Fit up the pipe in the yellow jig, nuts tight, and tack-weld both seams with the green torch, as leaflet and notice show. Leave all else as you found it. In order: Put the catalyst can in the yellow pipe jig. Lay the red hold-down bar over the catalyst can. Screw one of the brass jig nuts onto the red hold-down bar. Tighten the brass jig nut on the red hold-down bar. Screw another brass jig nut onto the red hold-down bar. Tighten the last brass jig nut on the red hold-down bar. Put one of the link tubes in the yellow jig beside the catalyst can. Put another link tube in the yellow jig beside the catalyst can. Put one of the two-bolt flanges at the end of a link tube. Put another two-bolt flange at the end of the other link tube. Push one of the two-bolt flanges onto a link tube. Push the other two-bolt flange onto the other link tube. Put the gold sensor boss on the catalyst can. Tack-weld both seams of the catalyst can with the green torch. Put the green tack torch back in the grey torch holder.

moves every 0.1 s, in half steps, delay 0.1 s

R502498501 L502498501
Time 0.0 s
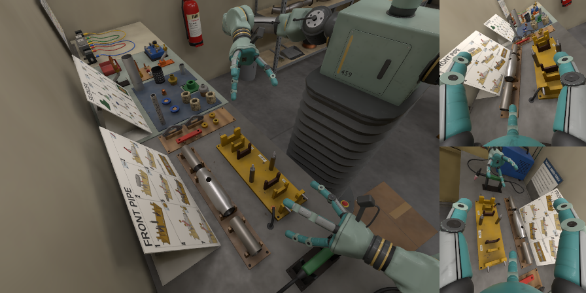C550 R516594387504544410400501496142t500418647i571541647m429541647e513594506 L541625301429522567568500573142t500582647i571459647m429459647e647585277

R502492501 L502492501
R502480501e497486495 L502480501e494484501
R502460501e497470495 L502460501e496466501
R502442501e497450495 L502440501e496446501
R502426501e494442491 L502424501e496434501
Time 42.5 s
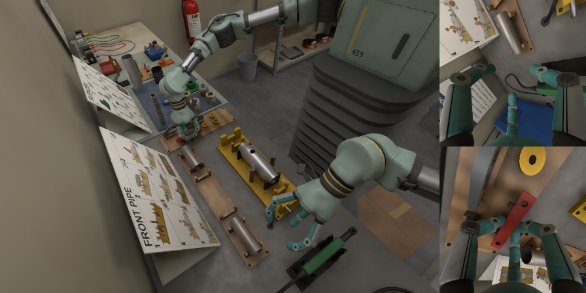C550 R457665403509599486553483417014t500477646i506509641m494509641e503580457 L532630292448582476567557548068t500542647i536479647m464479647e624574266

R506480500
R508462498i492490493m508490493
R517428494
R528398487t500519492i493490494m507490494
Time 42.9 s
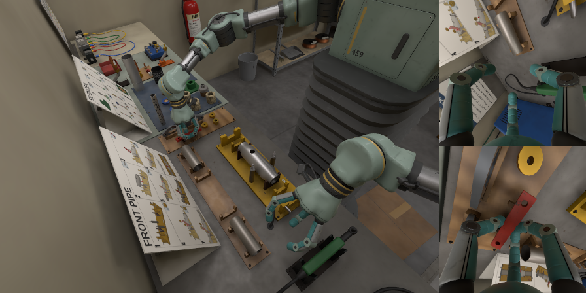C550 R457663403509599486553483417014t500477646i506509641m494509641e503579458 L532630292448582476567557548068t500542647i536479647m464479647e624574266

R540376480t500518492i493491495e490438509
R553372472502500501500m507491495
R575394454505500503500
R596422439510500506500
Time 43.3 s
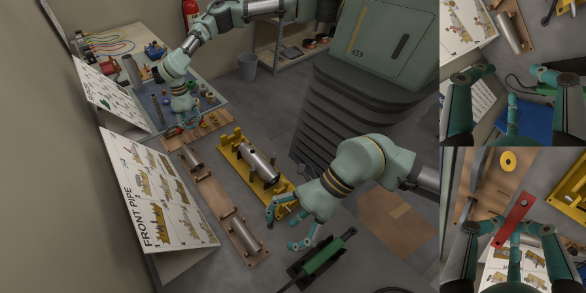C550 R462645400509599486553483417014t500477647i506509641m494509642e502570463 L532630292448582476567557548068t500542647i536479647m464479647e624574266

R612454422514500507500t500517492i494491495m506491495
R624472413517500508500t500517493i495492496m505492496
R629482407517500508500
R633484407517500508500t500516493
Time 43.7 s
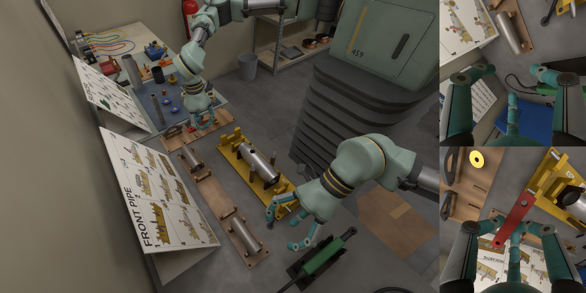C550 R478638389505600492553491416014t500477647i506509642m494509642e501562460 L532630292448582476567557548068t500542647i536479647m464479647e624574266

R633484407515500511500
R633486407515500511500i496492496m504492496
R634486408515500511500i496493497e506472362
R631488407517500508500t500515494m504493497
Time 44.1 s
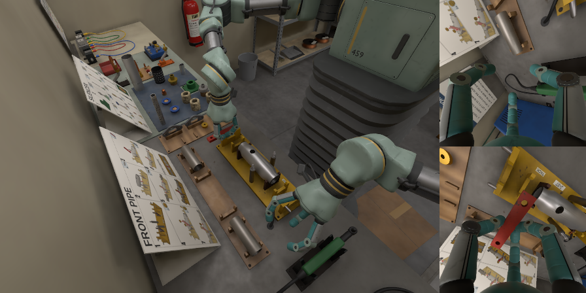C550 R498636375499600501554501416015t500477647i507509642m493509642e500557444 L532630292448582476567557548068t500542647i536479647m464479647e624574266

R630490409515500509500i497493497
R622496413514500507500
R610508423510498506500
R595520435t500514494i497493497m503493497
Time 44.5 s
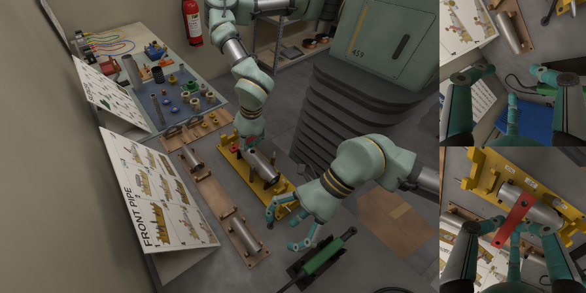C550 R517635361495599509553510416015t500477647i507509642m493509642e503552422 L532630291448582476567557548068t500542647i536479647m464479647e624574266

R576526448503500503500i498493498
R558528461t500513494i498494498m502493498
R539518474m502494498
hold
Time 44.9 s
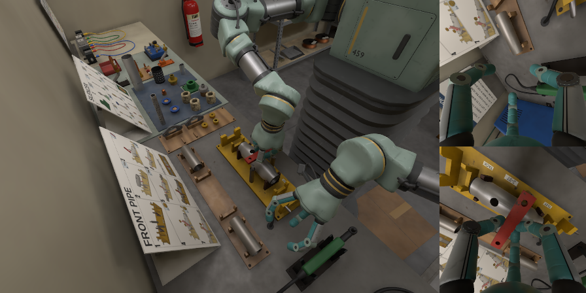C550 R528639353493599511553513416015t500477647i507509642m493509642e508553407 L532630292448582476567557548068t500542647i536479647m464479647e624574266

hold
hold
hold
hold
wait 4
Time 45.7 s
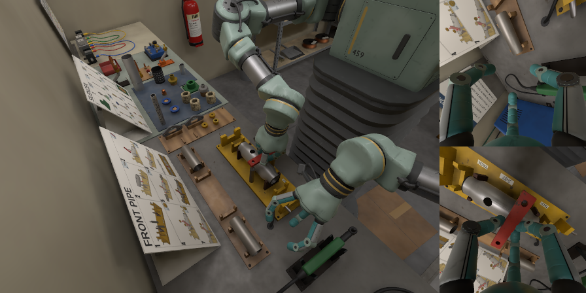C550 R529640352493599511553513416015t500477647i507509642m493509642e509554404 L532630292448582476567557548068t500542647i536479647m464479647e624574266

hold
hold
R504500501
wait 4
R506502499502500501500
R505506497505500505500
R507510496507500504500
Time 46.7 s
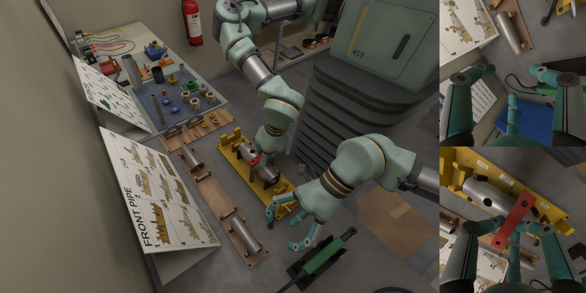C550 R529640352493599511553513416015t500477647i507509642m493509642e509554404 L532630292448582476567557548068t500542647i536479647m464479647e624574266

R505512497505500505500
R506514499
R504514499
hold
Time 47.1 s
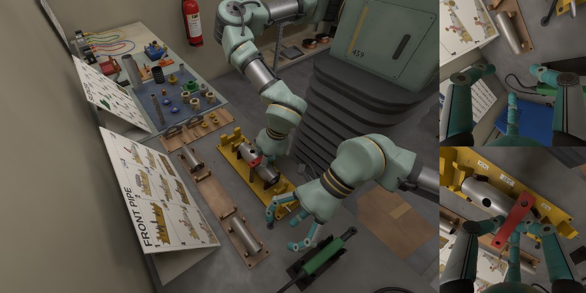C550 R530642352491599514553516417015t500477647i507509642m493509642e510555401 L532630291448582476567557548068t500542647i536479647m464479647e624574266

R504504499
hold
hold
hold
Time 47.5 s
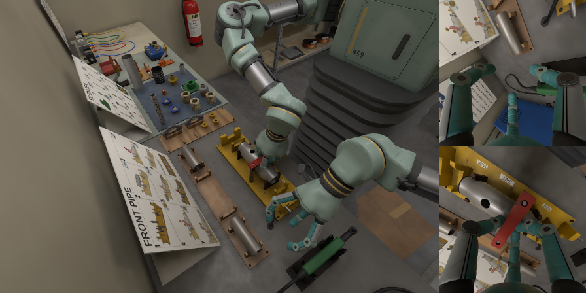C550 R530643352491599514553517417015t500477647i507509642m493509642e510556401 L532630292448582476567557548068t500542647i536479647m464479647e624574266

R504506499
R504512499
R504520499
R504522501
hold
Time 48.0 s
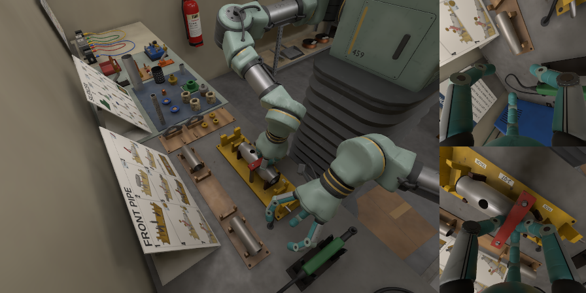C550 R530646352491599514553516417015t500477647i507509642m493509642e511557401 L532630292448582476567557548068t500542647i536479647m464479647e624574266

R504508501
hold
Rt500514494i497493497m503493497
hold
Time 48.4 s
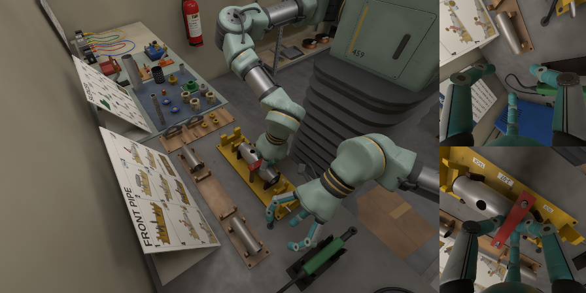C550 R530647352491599513553516417015t500477647i507509642m493509642e511558401 L532630292448582476567557548068t500542647i536479647m464479647e624574266

hold
R504504501t500513494i498495498m502495498
Rt500506497i505500502m495500502
Rt500498499i514505504m486505504
Rt500495500i517506505m483506505
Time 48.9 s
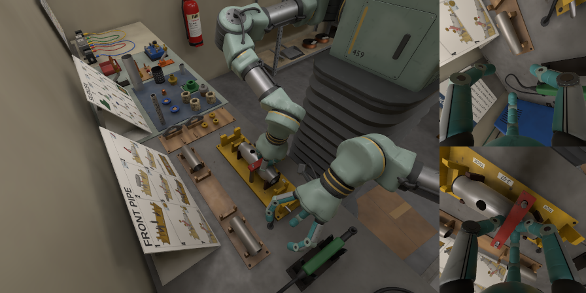C550 R530647352491599514553516417016t500476647i507509641m493509641e511558401 L532630292448582476567557548068t500542647i536479647m464479647e624574266

Ri519507506m480507506
Rt500497500i520507506m486504503
Rt500499500i517507505m495501501
Ri507502502m500499500
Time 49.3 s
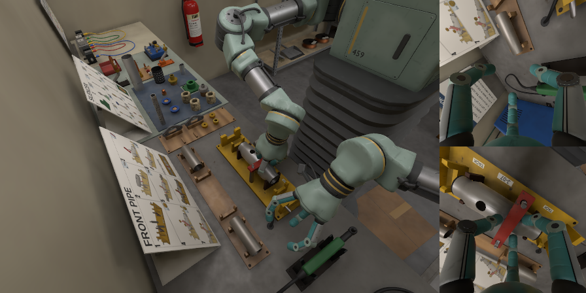C550 R530647352491599514553516417043t500471647i526515647m474515647e511559401 L532630292448582476567557548068t500542647i536479647m464479647e624574266

Ri498499500
Ri495498499
Ri495498499
hold
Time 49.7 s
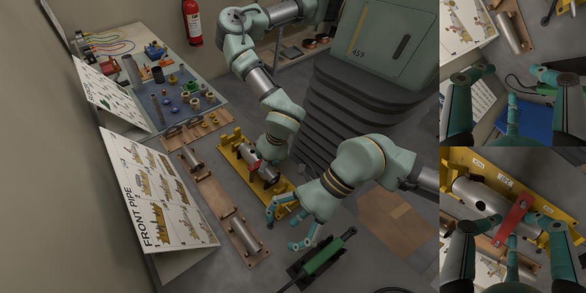C550 R530647352491599514553517417043t500471647i527515647m475514647e511559401 L532630292448582476567557548068t500542647i536479647m464479647e624574266

hold
R502486500
R500472502
R487454516500492498500
R470446536501480496500
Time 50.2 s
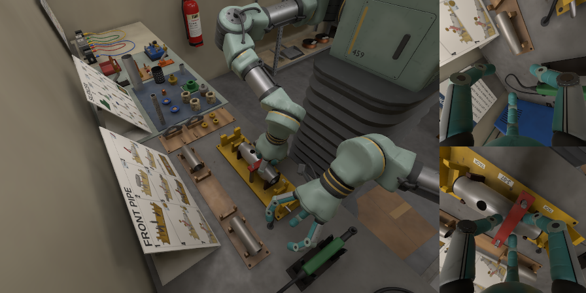C550 R530646352491599514553517417042t500471647i525514647m475514647e511558401 L532630292448582476567557548068t500542647i536479647m464479647e624574266

R442446566500464494500
R417454595500450492500
R408468618499440490500
R407480631497436488500
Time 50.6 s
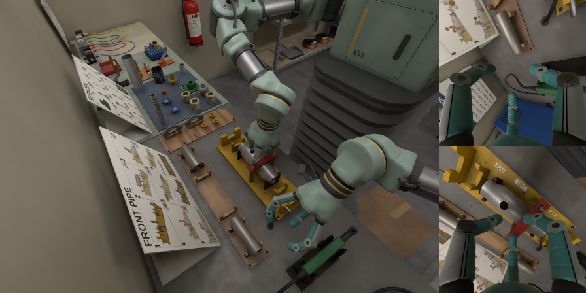C550 R522638359492599513565515425042t500471647i525514647m475514647e506553412 L532630291448582476567557548068t500542647i536479647m464479647e624574266

R415494639498432490500
R423504645498432490500
R429512650498432490500
R429518650498432492500
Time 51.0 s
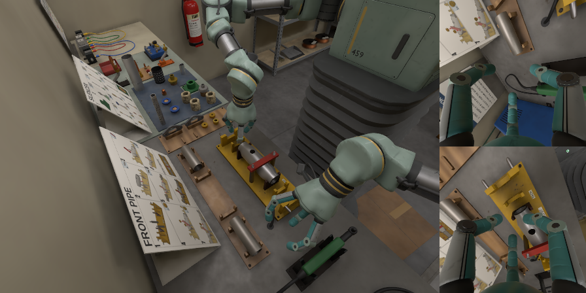C550 R508636380494599508587509452042t500471647i525514647m475514647e500556440 L532630292448582476567557548068t500542647i536479647m464479647e624574266

R425528645498432492500
R420540634496432493500
R410556616496432493500
R402572601497432495500
